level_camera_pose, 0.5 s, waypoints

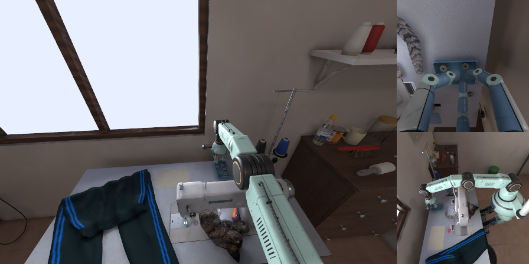R 123 678 629, 1 100 -1, 43 1 90, 14, tips 0 -15 147, 13 8 146, -13 7 147. Base. Camera 754, 0 59 81, 100 0 0
R531670407501600499543501590014t500500500i500500500m500500500 B500500500

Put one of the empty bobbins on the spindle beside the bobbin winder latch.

R532682409500600500543500590014i501500500
